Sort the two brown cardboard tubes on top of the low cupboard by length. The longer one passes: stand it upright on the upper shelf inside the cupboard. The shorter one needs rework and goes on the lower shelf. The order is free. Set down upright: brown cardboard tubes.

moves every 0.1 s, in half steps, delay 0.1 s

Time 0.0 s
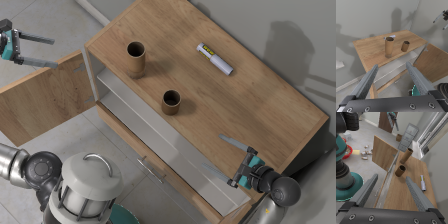C569 R546781332436555554549474583080e559798261 L432786403584552511524481405080e366782337

hold
L508504502502500499500
L520512506503498498500
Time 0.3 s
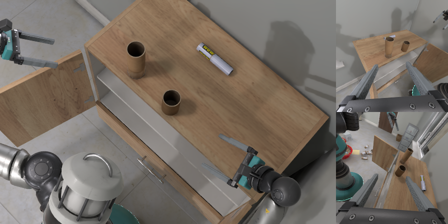C569 R546781332436555554549474583080e559798261 L432786403585552511524481405080e366782337

L542526512507494496500
L564540517510492494500
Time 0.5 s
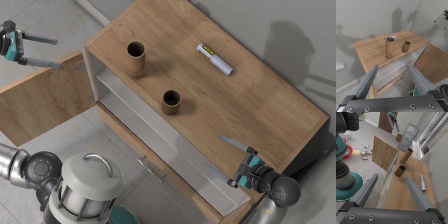C569 R546781332436555554549474583080e559798261 L435788404585551513525482405080e366783337

L582552520515492493500
L590556520515492493500
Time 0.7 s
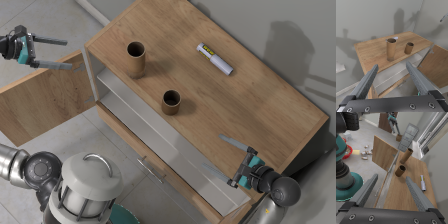C569 R546781332436555554549474583080e559798261 L443793406586549518528486405080e366785337

L592560516515494493500
L588560514513494494500
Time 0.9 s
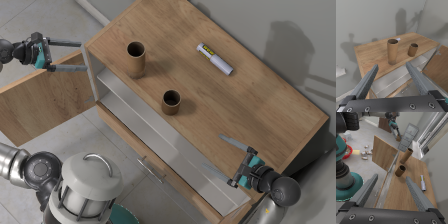C569 R546781332436555554549474583080e559798261 L453799408586545522530490405080e366786339

L587560512514494496500
L583558510512496497500
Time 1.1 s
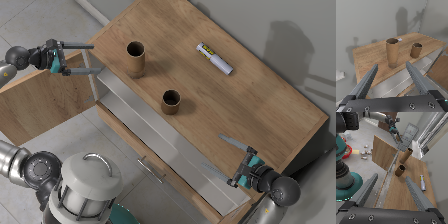C569 R546781332436555554549474583080e559798261 L463806409587542526532494405080e368787342

L568548508510498497500
L545534505506498499500
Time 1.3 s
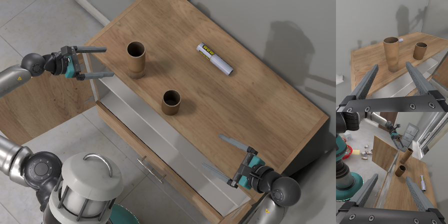C569 R546781332436555554549474583080e559798261 L471812410587540529532498405080e370786346

L523516503504498500500
L507506500
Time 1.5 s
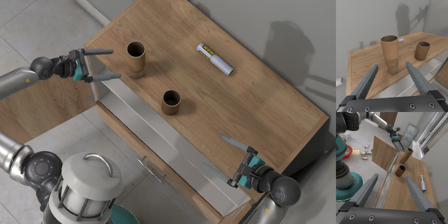C569 R546781332436555554549474583080e559798261 L475815411587539530533500406080e372785350

hold
hold
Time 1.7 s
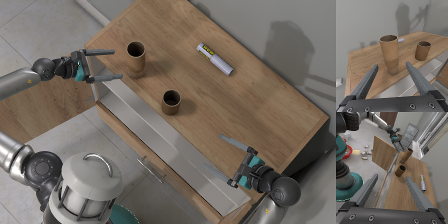C569 R546781332436555554549474583080e559798261 L476815411587539531533500406080e372785351

L501500502e498508501
L509504504
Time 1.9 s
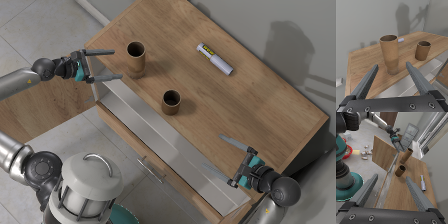C569 R546781332436555554549474583080e559798261 L476815411587539531533500406080e372785351

L519512507499500498497
L536522513
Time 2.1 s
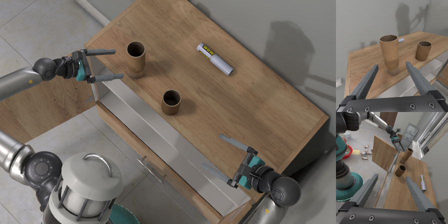C569 R546781332436555554549474583080e559798261 L477816412587539531533500406080e372786352

L549528519500500500497
L555530521
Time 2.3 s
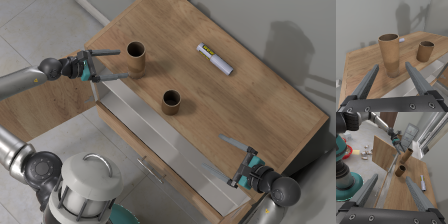C569 R546781332436555554549474583080e559798261 L481818413587538531533500406074e375786355

L551524518500500500497
L541518513
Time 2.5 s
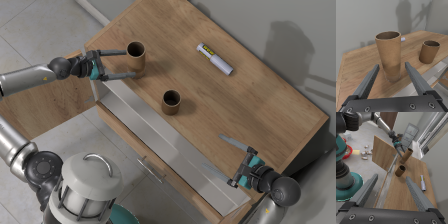C569 R546781332436555554549474583080e559798261 L487822416587539531533500406071e379785361

L531514509500500500497
L521510508
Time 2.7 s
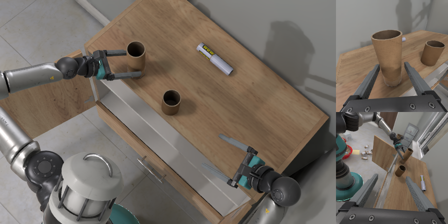C569 R546781332436555554549474583080e559798261 L491823417587539530533500406068e383784365

L514508508500500500497
L508504502
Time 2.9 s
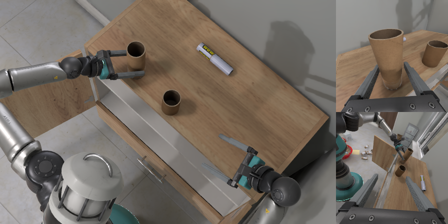C569 R546781332436555554549474583080e559798261 L494824418587539531533500406065e385784367

L503502501500500500497
hold
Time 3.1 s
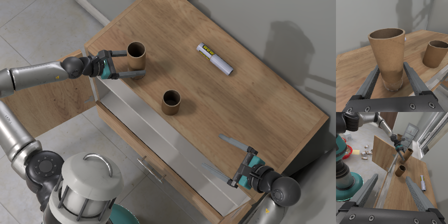C569 R546781332436555554549474583080e559798261 L494825418587539530533500406062e386785368

L500500500500500500497
hold
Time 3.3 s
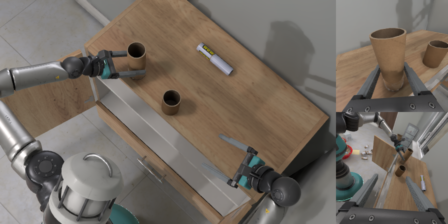C569 R546781332436555554549474583080e559798261 L494825418587539530533500406060e386785368

hold
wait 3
L498484501
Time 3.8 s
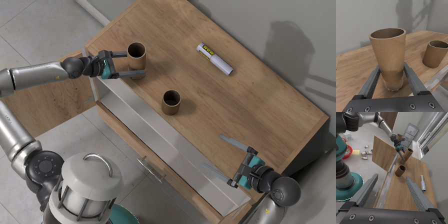C569 R546781332436555554549474583080e559798261 L494825418587539530533500406060e386785368

L498470501
L500466500
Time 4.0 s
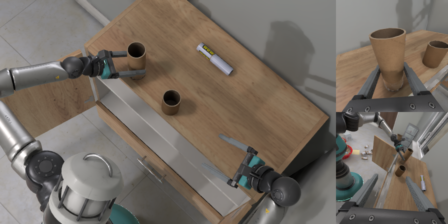C569 R546781332436555554549474583080e559798261 L494824418587539530533500406060e386784368

L500468500
L500480500
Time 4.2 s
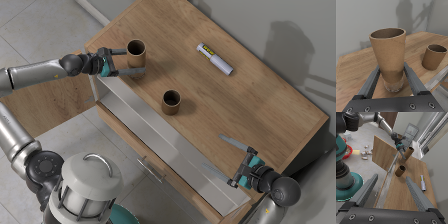C569 R546781332436555554549474583080e559798261 L494820418587539530533500406060e385784368

L500492500
hold
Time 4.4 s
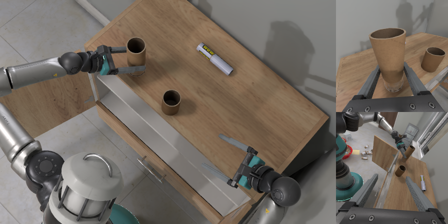C569 R546781332436555554549474583080e559798261 L494817418587539530533500406060e385783367

hold
L491498489
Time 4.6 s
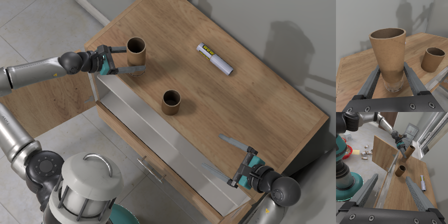C569 R546781332436555554549474583080e559798261 L494817418587539530533500406060e385783367

L475500475
L454500455
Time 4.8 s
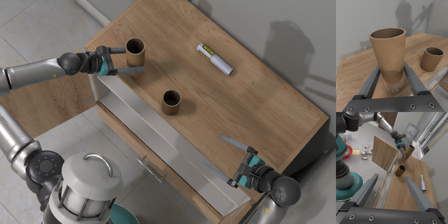C569 R546781332436555554549474583080e559798261 L493817417587539530533500406060e384783366

L440500440500498500500e445492433
L439502439
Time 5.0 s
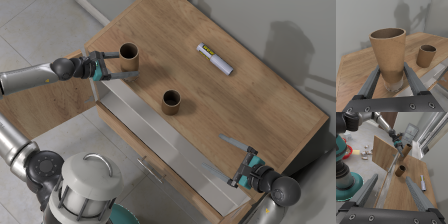C569 R546781332436555554549474583080e559798261 L487817411587539531534500406060e380781362

L448508445
L457520456500498500500
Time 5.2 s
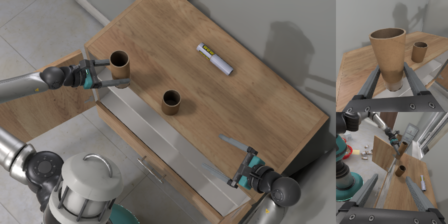C569 R546781332436555554549474583080e559798262 L481818405587539532534500406060e374781354

L465530465500496500500
L477542477500494500500
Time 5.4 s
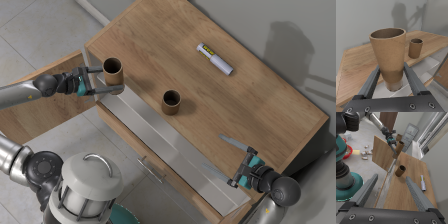C569 R546781332436555554549474583080e559798262 L476820400586539533536500407060e370782347

L484556486500494500500
L492574495500492500500
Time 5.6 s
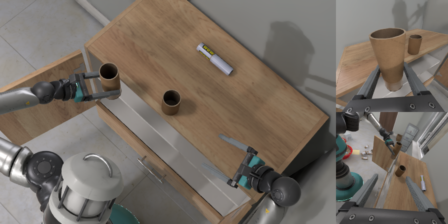C569 R546781332436555554549474583080e559798262 L474825398585538535538500407060e369782344

L497590502498488501500e534468559
L495604503498486501500e546480575
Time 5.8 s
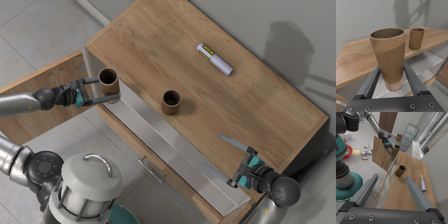C569 R546781332436555554549474583080e559798262 L473834398584538538541500409060e369781346

L491610508500482500500e546518572
L490610511500480500500
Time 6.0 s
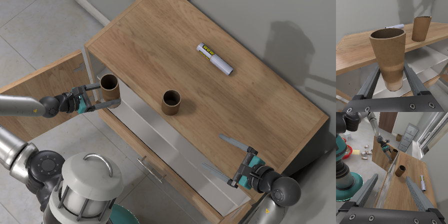C569 R546781332436555555549474583080e559798261 L473848399581538544548499412060e377780357

L491608512501480502500
L491604512501482502500
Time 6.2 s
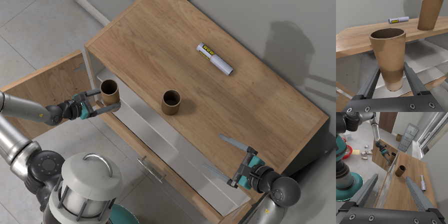C569 R546781332436555555549474583080e559798261 L472857400578539548553499415060e379783361

L491594512500482500500
L494570509500486500500
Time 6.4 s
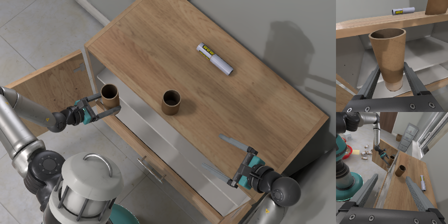C569 R546781332436555555549474583080e559798261 L471869401575539554558500419060e387788369

L496542505500490500500
L498518504
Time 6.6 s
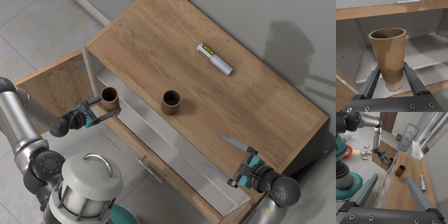C569 R546781332436555554549474583080e559798261 L470875402572539557562500421060e394793374

L498506501
hold
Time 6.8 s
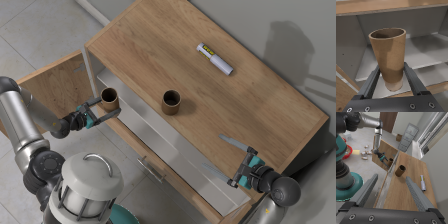C569 R546781332436555554549474583080e559798261 L470877402572539558563500422060e396795375

hold
L512502512
L525506525
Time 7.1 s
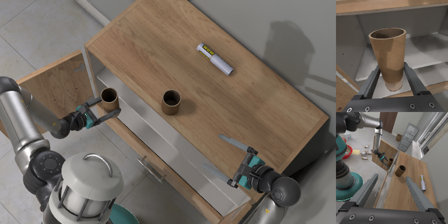C569 R546781332436555554549474583080e559798261 L470877402572539558563500422060e396795375

L544512546500498500500
L557518563
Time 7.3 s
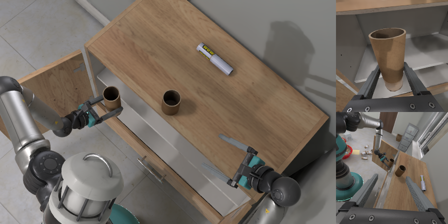C569 R546781332436555554549474583080e559798261 L472878404572539558563500422060e398796376

L564520566500498500500e545530517
L557518559e543528513
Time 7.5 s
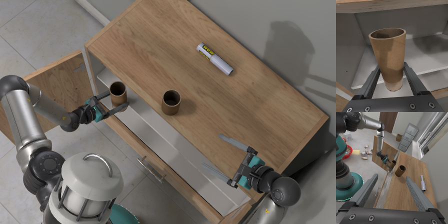C569 R546781332436555554549474583080e559798261 L478880411571539559564500423060e403798379

L546518549500498500500
L539514542500498500500
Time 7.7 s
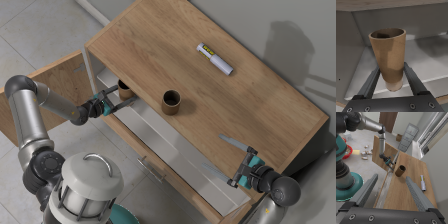C569 R546781332436555554549474583080e559798261 L485882418571539559564500423060e408802380

L528518530
L520520521
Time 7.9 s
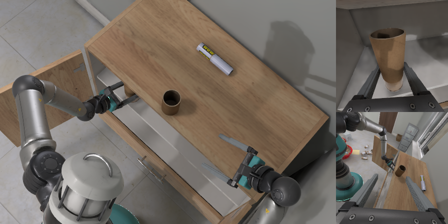C569 R546781332436555554549474583080e559798261 L489884423571539559564500424060e412804381

L510520513500498500500
L507516507
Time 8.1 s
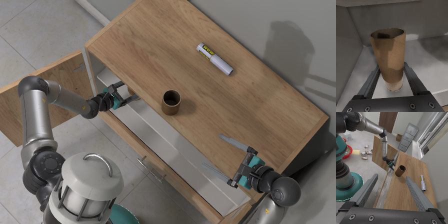C569 R546781332436555554549474583080e559798261 L491886425570539559565500424060e415806382

hold
hold
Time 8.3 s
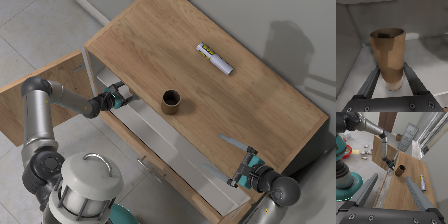C569 R546781332436555554549474583080e559798261 L492887426570538560565500424060e417807382

hold
L497506499498500501520
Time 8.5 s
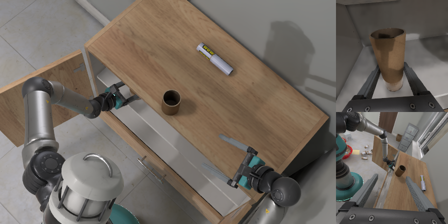C569 R546781332436555554549474583080e559798261 L493887426570538560565500424060e417807382

hold
hold
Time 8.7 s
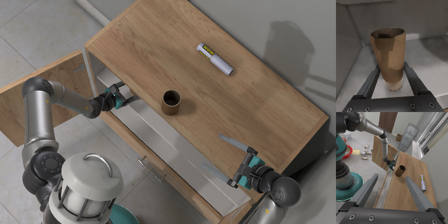C569 R546781332436555554549474583080e559798261 L492888426570539560565500424067e417807382

hold
hold
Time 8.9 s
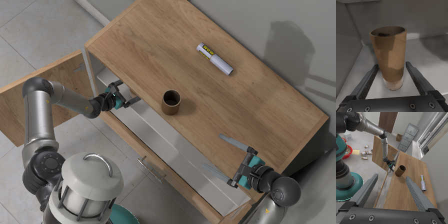C569 R546781332436555554549474583080e559798261 L492888426570539560565499424080e417808382

hold
L490498492
L481496484
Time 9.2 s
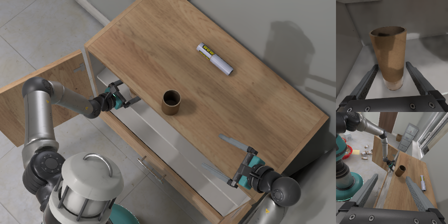C569 R546781332436555554549474583080e559798261 L492888426570539560565499424080e417808382

L467496473
L458494462
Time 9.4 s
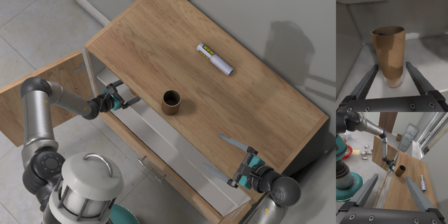C569 R546781332436555554549474583080e559798261 L490888425570539560565500424080e415807381

L442488451
L430484439
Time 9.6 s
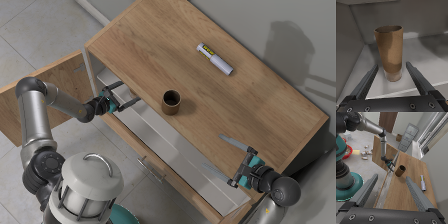C569 R546781332436555554549474583080e559798261 L486887421570539560565500424080e411805381

L430476435
L441468438
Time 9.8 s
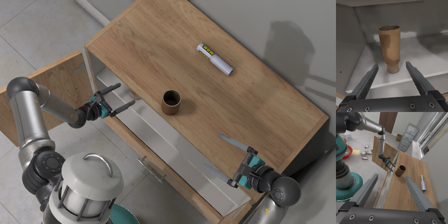C569 R546781332436555554549474583080e559798261 L478885414570539560565500424080e405803379

L457460444500504500500
L474452453499510503500
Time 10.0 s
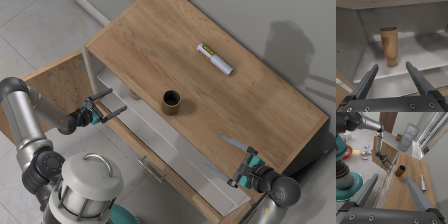C569 R546781332436555554549474583080e559798261 L472882407570539560565500424080e400799377

L494442459499516503500
L511432465498522504500
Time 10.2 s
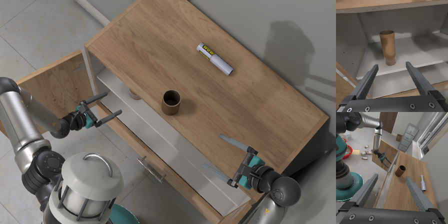C569 R546781332436555554549474583080e559798261 L468877402571540558563500422080e394794374

L524422467496528505500e445442456
L533414466496532505500e444448447
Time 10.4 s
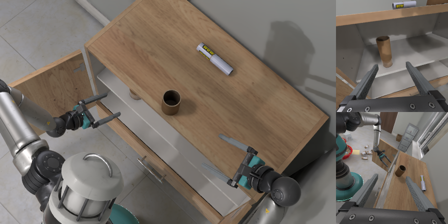C569 R546781332436555554549474583080e559798261 L469869398575541552557500418080e389788371

L537408465497532507500
L537408465497534507500
